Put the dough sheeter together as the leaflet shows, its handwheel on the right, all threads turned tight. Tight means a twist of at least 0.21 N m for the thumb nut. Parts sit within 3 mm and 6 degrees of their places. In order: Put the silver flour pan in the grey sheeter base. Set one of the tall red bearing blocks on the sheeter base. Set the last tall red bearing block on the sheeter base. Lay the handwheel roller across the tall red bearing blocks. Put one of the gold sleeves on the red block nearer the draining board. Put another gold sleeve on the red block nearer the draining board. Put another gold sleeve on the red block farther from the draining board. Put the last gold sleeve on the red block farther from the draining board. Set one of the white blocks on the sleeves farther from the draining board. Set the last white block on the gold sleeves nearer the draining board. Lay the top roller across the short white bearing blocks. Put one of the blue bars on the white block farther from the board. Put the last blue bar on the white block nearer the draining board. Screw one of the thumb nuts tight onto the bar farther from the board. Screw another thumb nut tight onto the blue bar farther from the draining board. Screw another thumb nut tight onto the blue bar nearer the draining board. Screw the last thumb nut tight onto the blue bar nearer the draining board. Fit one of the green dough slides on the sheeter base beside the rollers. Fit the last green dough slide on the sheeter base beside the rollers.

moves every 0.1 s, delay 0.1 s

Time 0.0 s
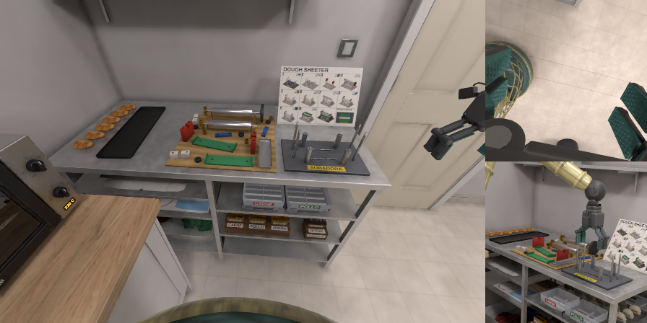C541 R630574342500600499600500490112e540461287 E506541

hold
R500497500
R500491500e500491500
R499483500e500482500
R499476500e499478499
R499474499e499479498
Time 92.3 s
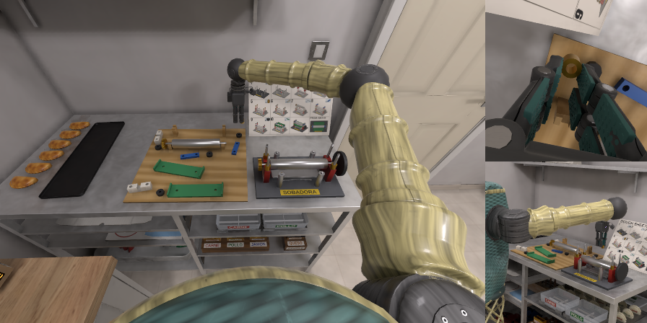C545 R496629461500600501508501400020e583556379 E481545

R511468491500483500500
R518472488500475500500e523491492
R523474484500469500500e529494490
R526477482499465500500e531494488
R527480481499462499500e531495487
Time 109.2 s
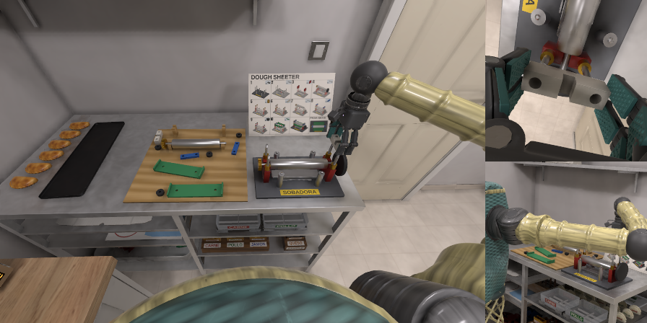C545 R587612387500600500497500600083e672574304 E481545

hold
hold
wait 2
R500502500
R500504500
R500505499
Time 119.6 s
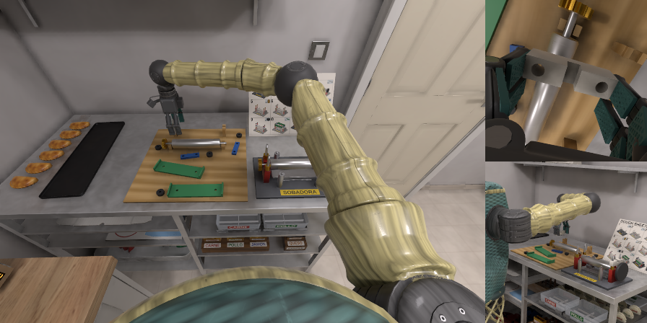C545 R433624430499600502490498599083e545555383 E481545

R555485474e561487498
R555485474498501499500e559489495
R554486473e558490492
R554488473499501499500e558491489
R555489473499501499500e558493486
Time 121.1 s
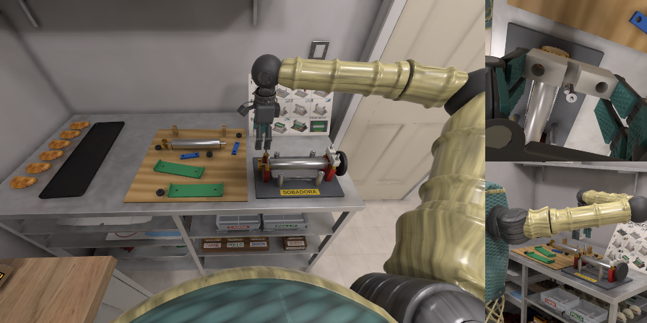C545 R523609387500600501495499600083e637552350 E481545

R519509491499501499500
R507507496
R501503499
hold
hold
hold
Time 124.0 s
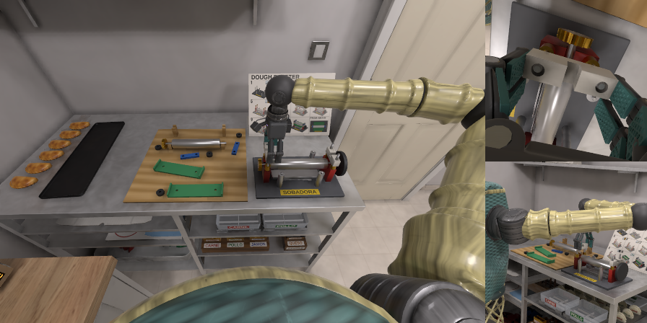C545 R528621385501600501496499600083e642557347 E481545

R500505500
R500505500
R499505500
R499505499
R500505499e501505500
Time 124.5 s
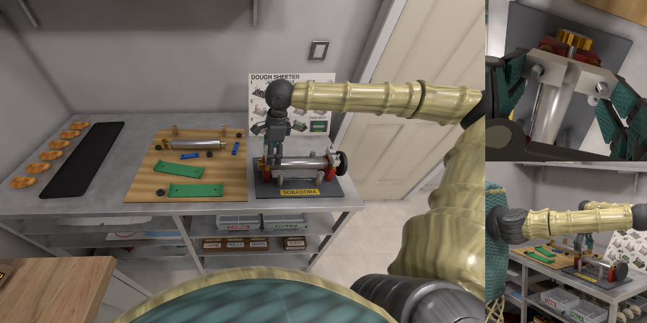C545 R528624385501600501496499600083e642557347 E481545

R500504499
R500504500
R500505500
R500505499500500500510
R500502499500500500508
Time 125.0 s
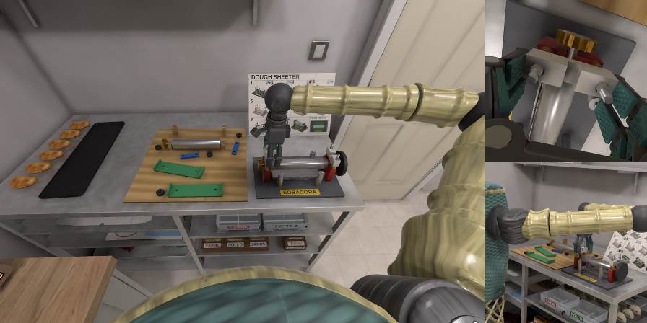C545 R528627385500600501496499600083e642559347 E481545

hold
R499500500
hold
hold
hold
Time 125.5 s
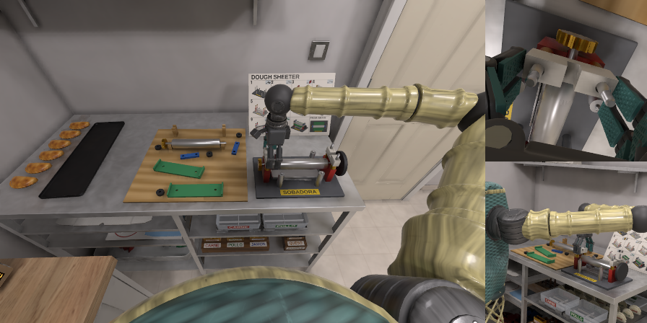C545 R528627385500600501496499600091e642559347 E481545

R500492500
R499483500
R498472500
R495464501e497489501
R484467507e487488510
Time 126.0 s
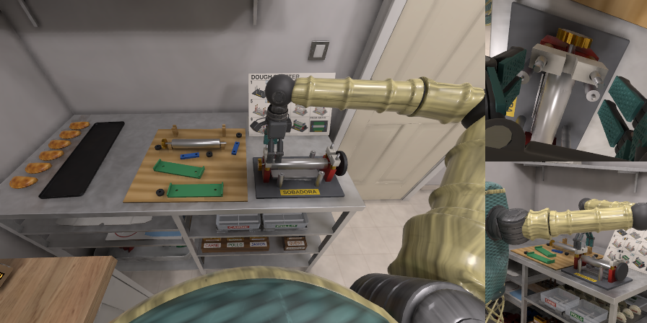C545 R527616385500600501496499600091e641555347 E481545

R473476515500500500462e476486519
R459486522e463485528
R451494526e454487533
R448500527500501500500e450491533
R448504527e450494530
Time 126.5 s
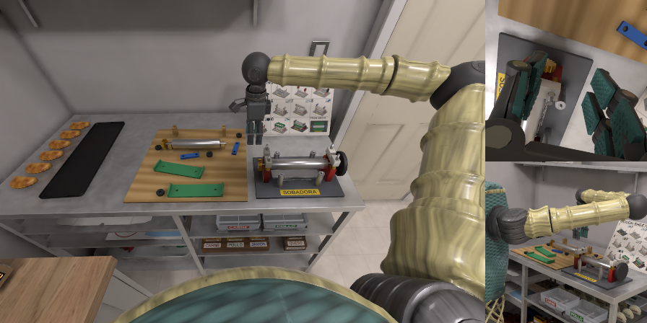C545 R506609397501600501497499600053e621548362 E481545

R448509527e448497528
R449511527e449500525
R449513528500500501500e448503523
R449515527e447505521
R450516527e448506518
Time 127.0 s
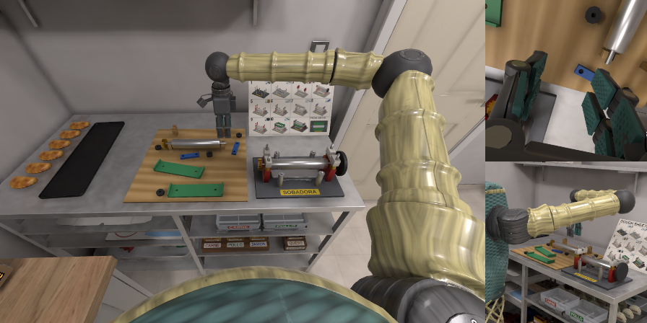C545 R477615412500600499497501600053e591548376 E481545

R450518526501501500500e447509516
R451520526e448510513
R453523526e449514511
R457526524e453516508
R463527520e458518506
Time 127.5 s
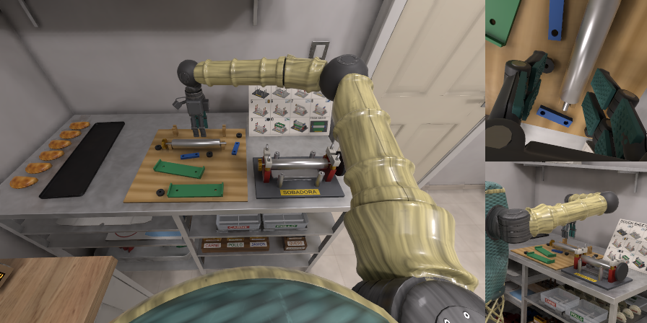C545 R451626426501600499498501600053e562555383 E481545

R475523513
R487516507
R497508503
R500503500501500501500
hold
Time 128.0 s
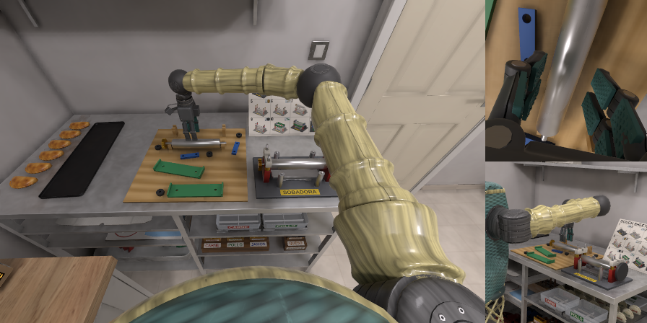C545 R444634430500600500498500600053e554559384 E481545

hold
R500504500
R500510500
R500516500
R500520500501500500500
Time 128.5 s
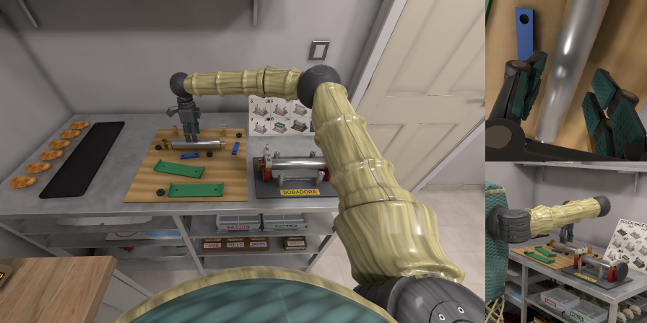C545 R444638430500600500498500600053e554561384 E481545

R500521499e498512502
R500520499e500512501
R500516500e499510501
R500510500
R500505499
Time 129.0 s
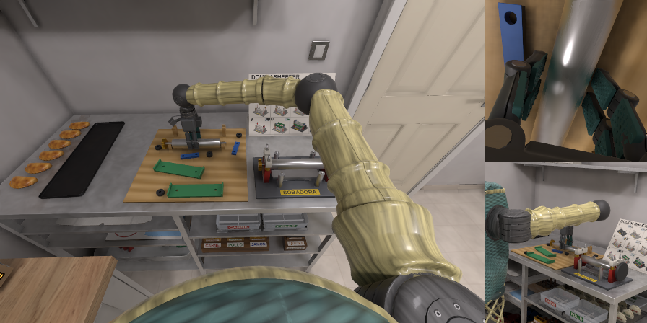C545 R444648430500600501498499600053e553566384 E481545

hold
hold
R500499500500500500480
hold
hold
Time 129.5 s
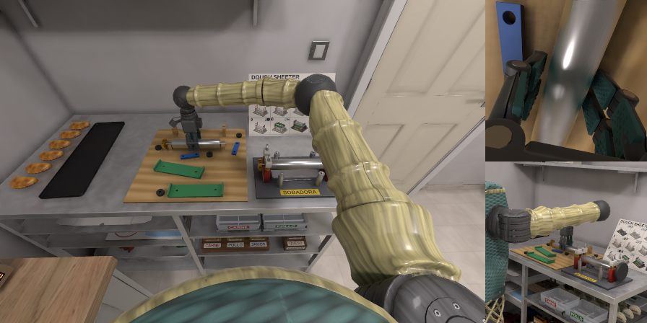C545 R444648430500600501498499600043e553566384 E481545

hold
R500499500
R500494500
R500488500
R503479498
R508472495e511488499
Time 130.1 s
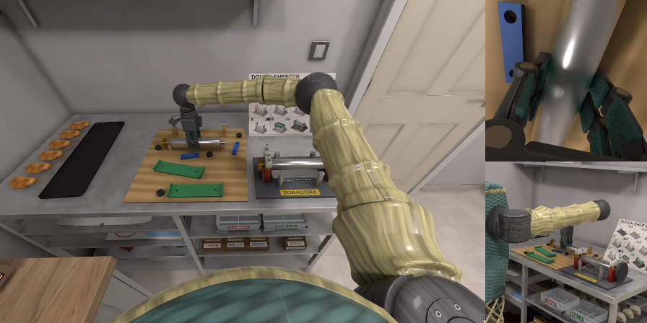C545 R445644429500600501498499600043e554564384 E481545

R518467491
R529468488
R538470485e542484494
R543471482e547487492
R545473481499499499500e547488490
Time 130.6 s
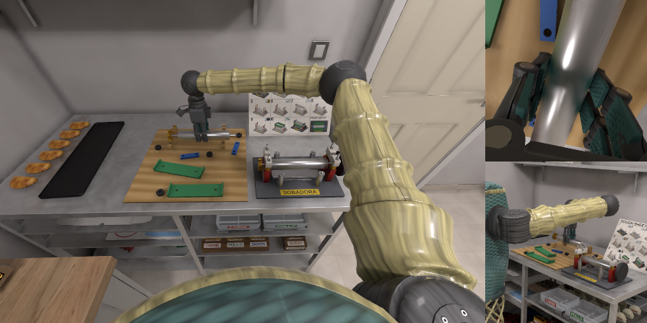C545 R461629423500600501498499600043e574555381 E481545

R546474481
R547476480
R547476480e549491483
R548478480
R548480480
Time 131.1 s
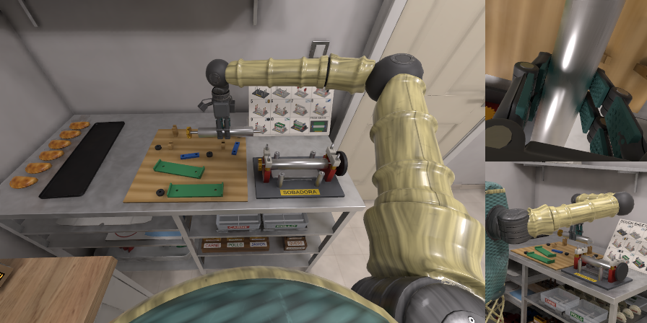C545 R487618412500600501497499600043e600550372 E481545

R548480480e548497477
R548481479
R549482479
R550484479e546505471
R549485479e546509469
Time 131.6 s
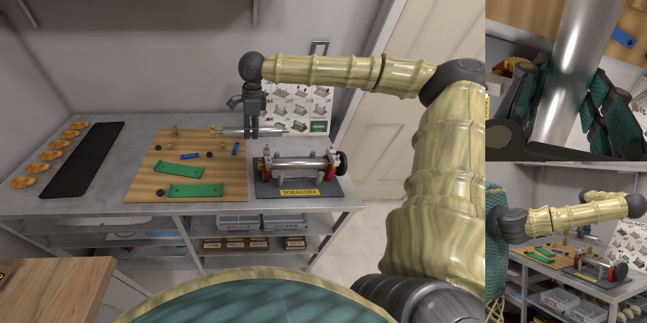C545 R514609401500600501497499600043e627550358 E481545

R550488479e544509467
R550490479e543507464
R549492479e541511463
R548498479
R545504481499499500500
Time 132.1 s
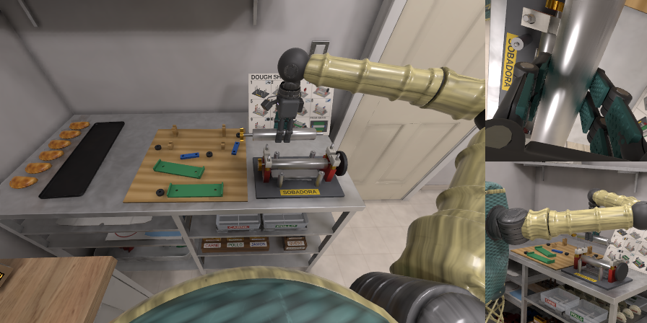C545 R541606391500600501497499600043e650556339 E481545

R535512485
R524516489
R513515493
R505510497
R501504498
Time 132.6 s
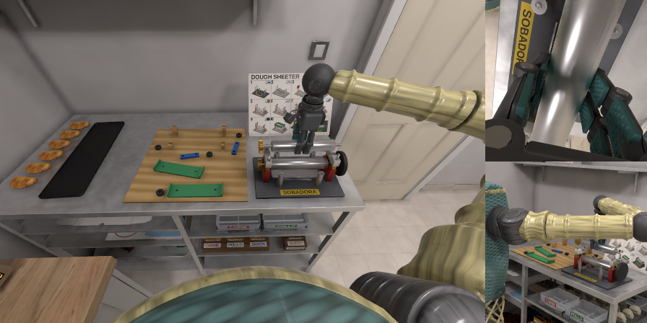C545 R553615386500600500496500600043e659563328 E481545

hold
R499497499
hold
hold
hold
R499496499
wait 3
R499501499
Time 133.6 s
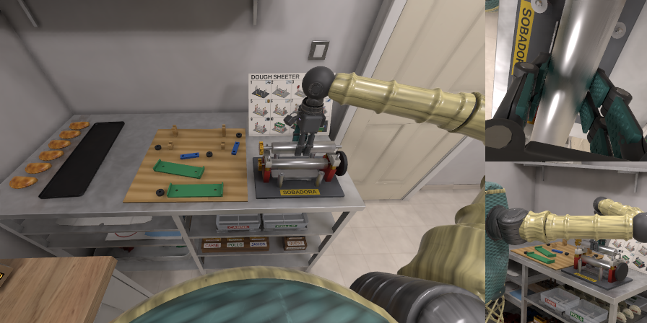C545 R553615385500600500496500600043e659563328 E481545

R499506499
R500509499
R500508499
R500508499
R499508499
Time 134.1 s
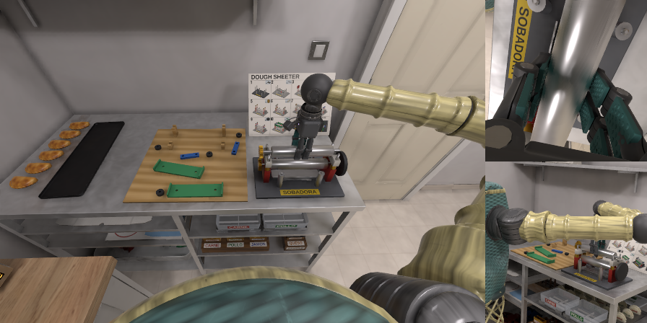C545 R554621385500600500496500600043e659564328 E481545

R499507499
R499506499
R499505499
R499504499
hold
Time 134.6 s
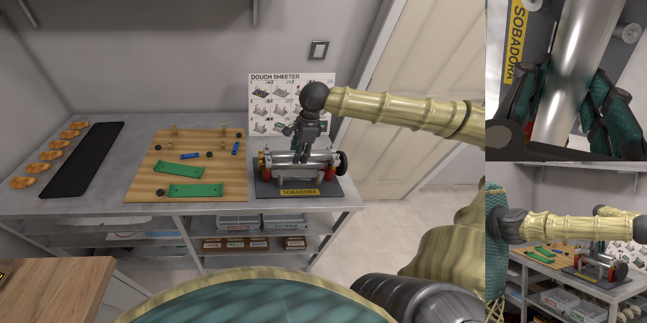C545 R553626386500600500496500600043e659565328 E481545

hold
R499497500
hold
hold
R499497499
R499499499500500500510
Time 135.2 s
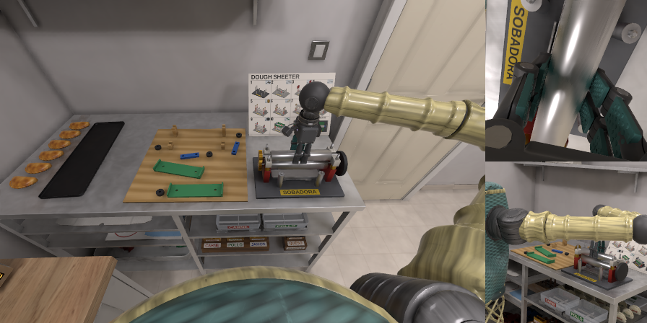C545 R553626386500600500496500600043e659565328 E481545

R499499499500500500507
hold
hold
hold
R500496499
R500489499
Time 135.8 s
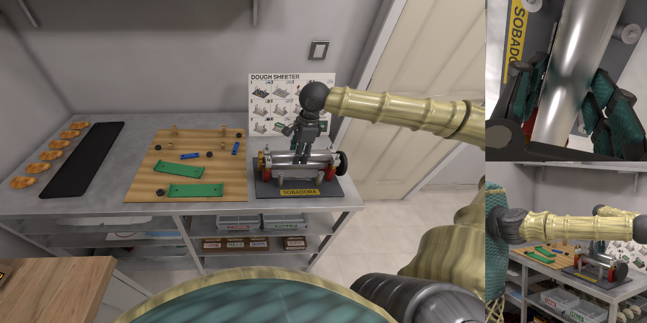C545 R553625385500600500496500600050e659565328 E481545

R498479501501501500500
R494471503
R483470510500502500500
R470475520499503500500
R459483529499504500500e465480539
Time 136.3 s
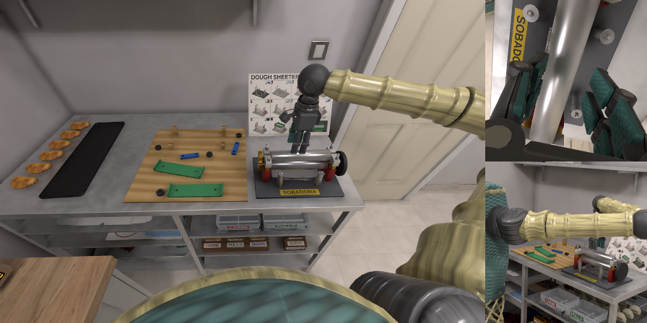C545 R546611390500600501499499600050e653558335 E481545

R453490532500505500540e459483542
R451496533500505500540e454484542
R450502533500505500540e454487539
R450508533501505500533e453490536
R451513533501505500500e453493533
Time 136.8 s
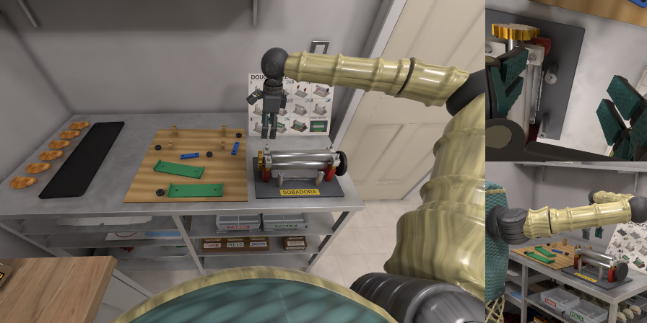C545 R520610408500600499509501600097e628550357 E481545

R454521532501505500500e453500531
R456527530501505501500e455506528
R461536527501504501500e460511524
R467543523501503500500e463515521
R475548517501503500500e472519516
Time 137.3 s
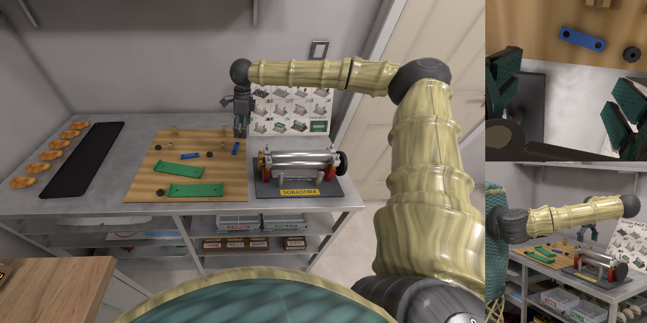C545 R497627424501600499517501599097e604553372 E481545

R484550511e482523511
R492541506502501501500
R497528502
R499514500
R500505499
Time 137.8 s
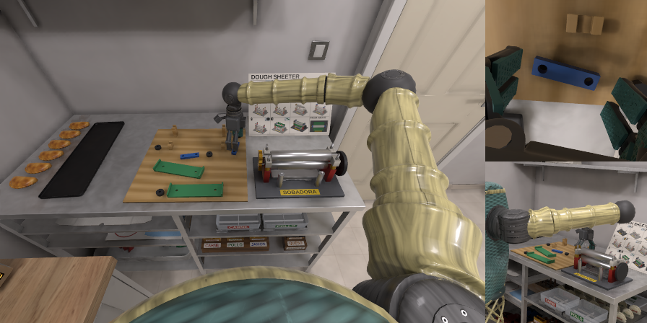C545 R492645427500600500519500598097e597561376 E481545

hold
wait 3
R500500500
hold
hold
hold
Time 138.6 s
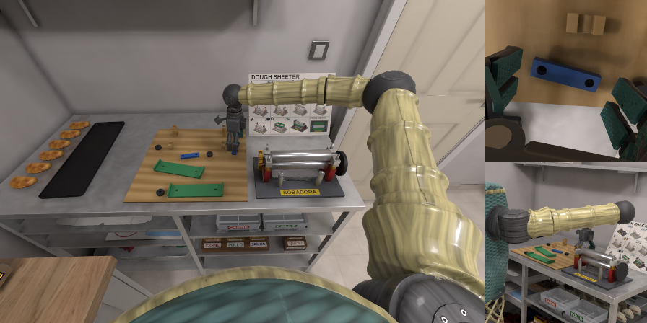C545 R492645427500600500519500598097e598561375 E481545

R500507500
R500514500500499499500
R500516500
R499513500501500500478e500509501
R500508499e502507500
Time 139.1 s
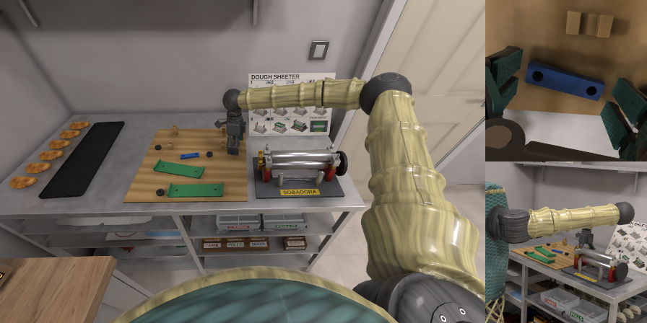C545 R492652428501600501518499598097e597564376 E481545

R500502499500500500500
hold
hold
R500494500
R501486499
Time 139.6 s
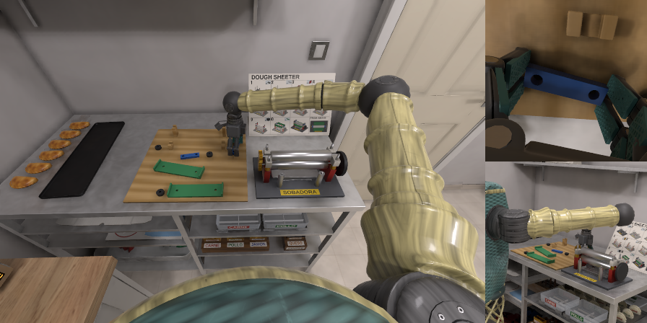C545 R492652427501600501518499598084e597564376 E481545

R504474497
R509464495e514487493
R520458490500498500500e524485488
R533456486e537484481
R543458481499497500500
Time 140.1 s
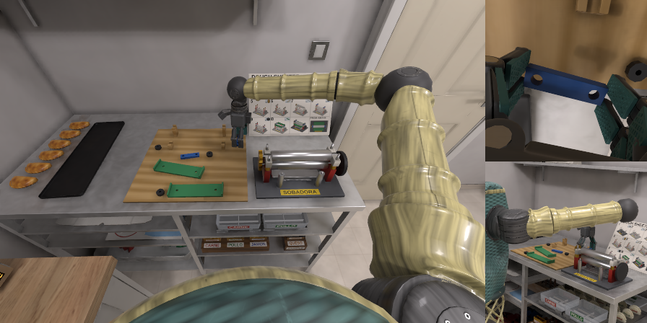C545 R502632423500600502516498599084e608556370 E481545

R549463478499496500500
R553470476499497499500e550495468
R555474475499497499500e549501466
R556478475499496499500e549504463
R557480475499496500500e549506459
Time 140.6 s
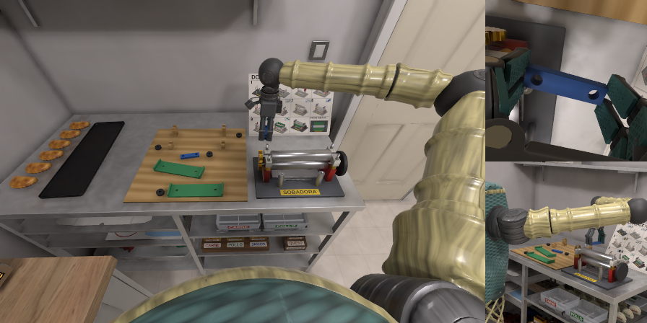C545 R530616411500600502509498600084e636554352 E481545

R558484474499496499500e547511457
R559486474499496499500
R559489474499496499500
R559492473499496499500
R558496473499496499500
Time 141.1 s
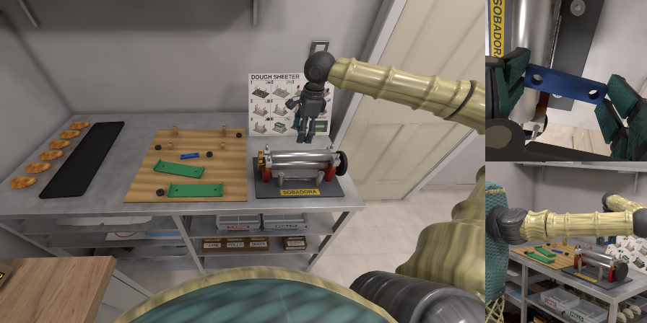C545 R563609397500600502501498600084e660562326 E481545

R556499475499497499500
R547504479499497499500
R536507484
R522509490499498499500
R510509495
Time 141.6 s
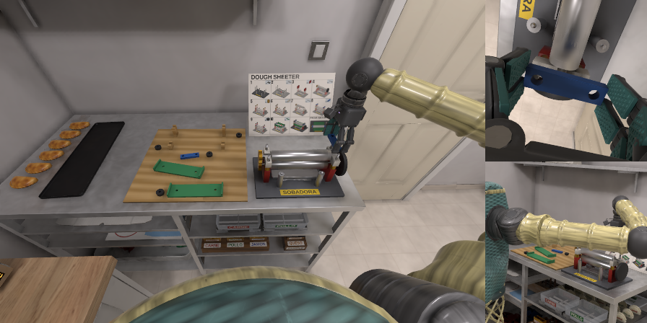C545 R585611387500600501496499600084e672573305 E481545

R503506498
hold
hold
hold
hold
R500502499501500500500
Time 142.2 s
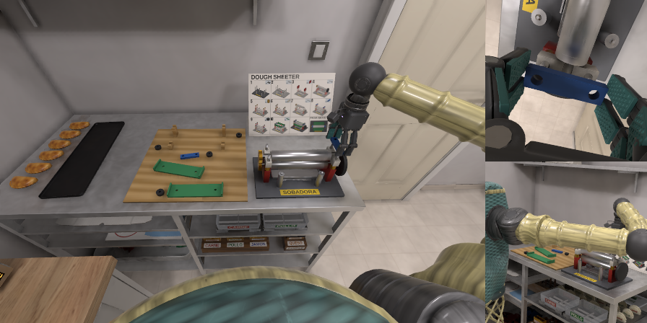C545 R587613386501600500496500600084e672574304 E481545

R500504499
R500504499501501500500
R500504500
R499505500
R499505499
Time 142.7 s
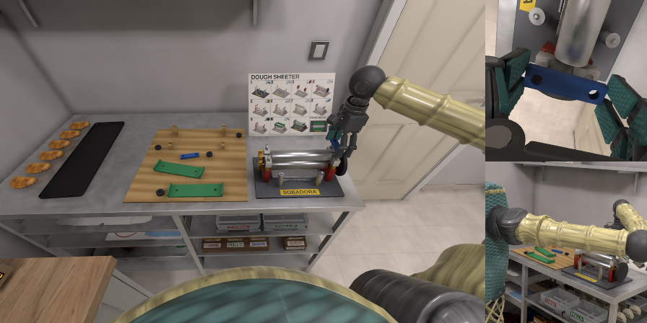C545 R587615386501600502497498600084e673575303 E481545

R499504499
R499504499
R499504500
R500504500
R500504500
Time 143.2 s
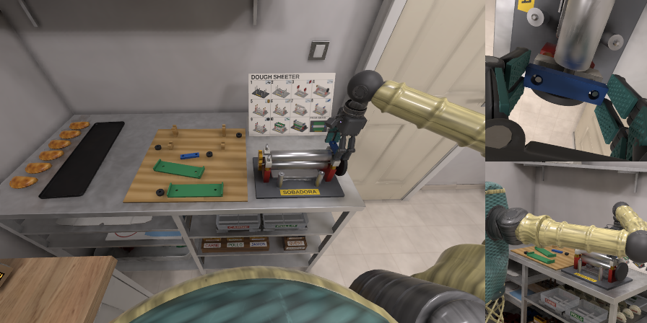C545 R587618386501600502497498600084e673575303 E481545

R499504499
R499504499
R499505499
R499504499
R499504499500500500510
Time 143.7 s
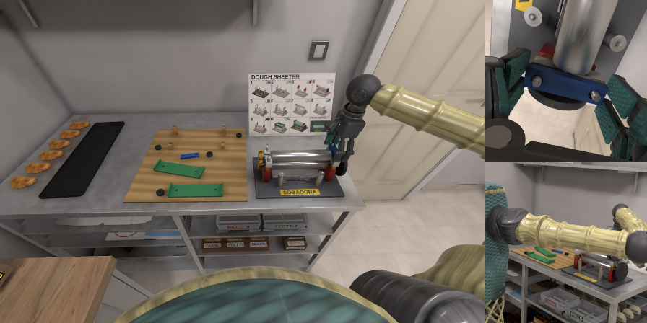C545 R587621386501600502497498600084e673575303 E481545

R500502499500500500508
hold
hold
R499500500
hold
hold
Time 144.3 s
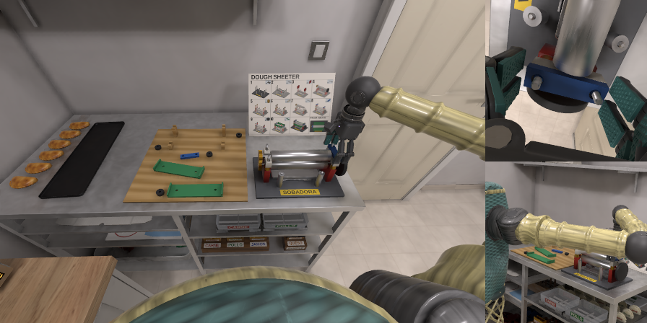C545 R587622386501600502497498600092e673576303 E481545

hold
R499491499
R498482500
R491474501500502500500
R481472503500505500504
R465477507500510500500
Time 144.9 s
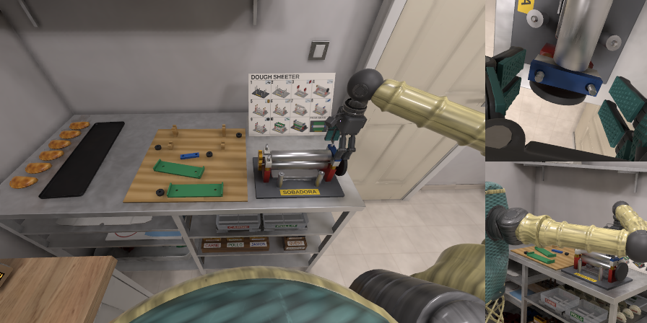C545 R584613387501600502499498600092e671572307 E481545

R450484510500514500500
R441492511499515500500e472474548
R438498511499516500500e468476549
R438503512500517500500e463477549
R439505512500517500500e462479546
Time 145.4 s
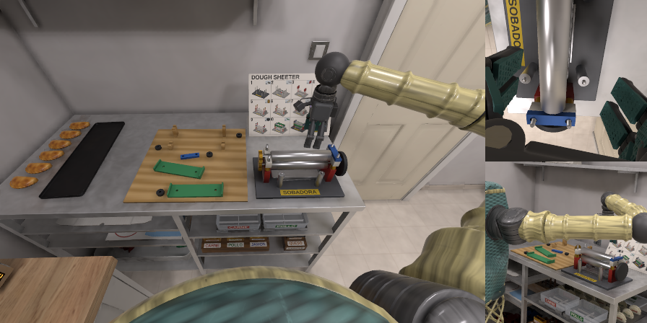C545 R556608392501600501526499596096e655559332 E481545

R438507511500517501500e459481544
R438509511501516501500e456483542
R439511511501516501500e454487540
R439513511500516501500e452489538
R439514512500517501500e450491536
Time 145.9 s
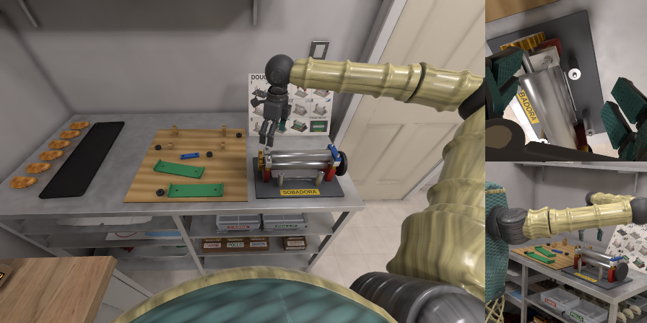C545 R522613398501600500555499583096e630549356 E481545

R439514512501517501500e447494534
R440515511501516501500e446496531
R440517511500516501500e446498528
R441518511500516501500e444502526
R441519511501516501500e444504523
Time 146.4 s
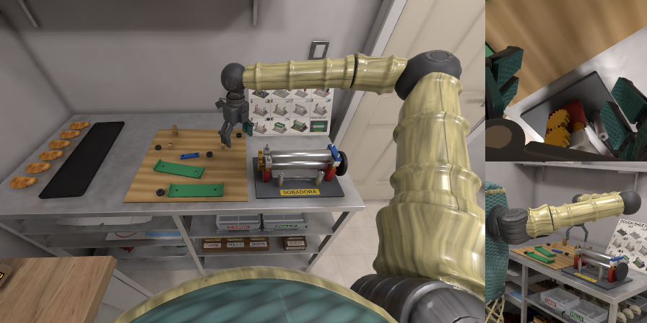C545 R489621405501600499579500562096e600547372 E481545

R441520511501516501500e444505520
R442521512501516501500e444506517
R443524512501515501500e443511515
R444526511501515501500e444514512
R449528510501514501500e448516509
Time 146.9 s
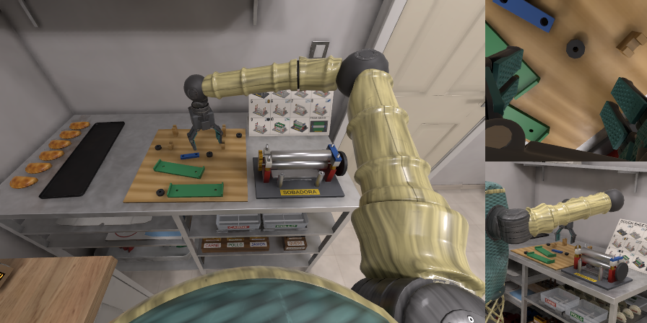C545 R457633410501600499593500536096e568552382 E481545

R456528509501512501500e456516506
R471524506501508501500e469515504
R486518503501504500500
R496510502
hold
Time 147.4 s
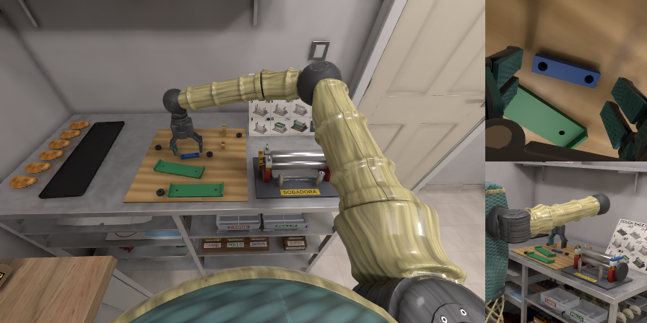C545 R440645413501600499598499520096e552558383 E481545

hold
hold
hold
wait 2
R500500501
hold
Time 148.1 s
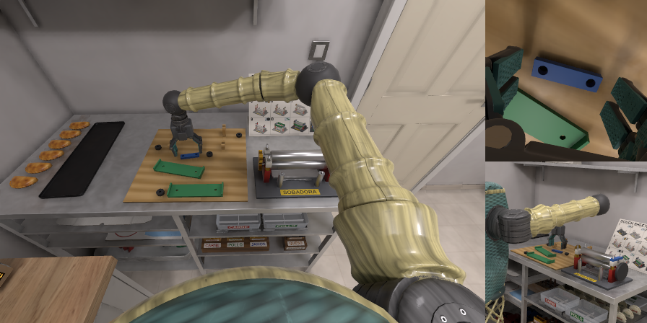C545 R440645414500600500598500520096e552558383 E481545

hold
R500500499
R500501499
R501507500
R501513500501500500500
R500516500e499508501
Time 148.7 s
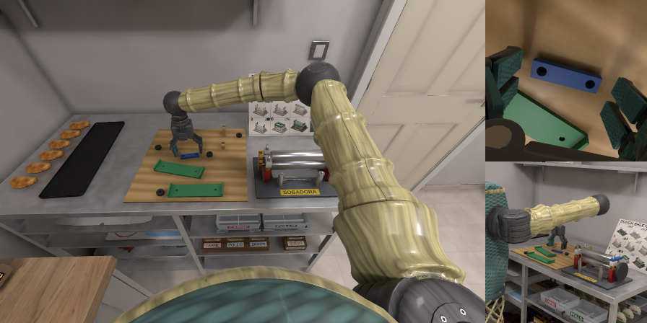C545 R441648414500600500598500520096e552559384 E481545

R499513500500500500479e499509501
R500507500e499507501
R500502499e500501500
hold
R500499499
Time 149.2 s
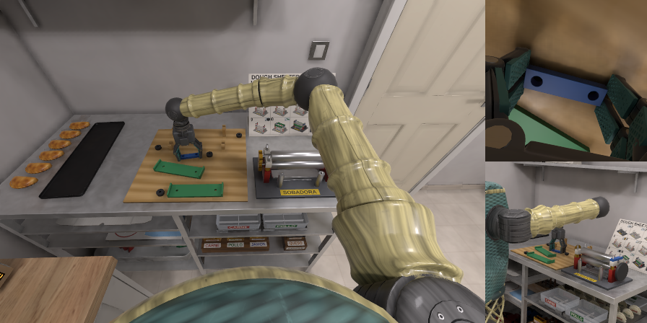C545 R440652414501600500598499520084e552561384 E481545

R500493500500499500500
R502485499
R509477496500495500500e514488498
R519473493500491500500e523488498
R531470489500485500500e537486496
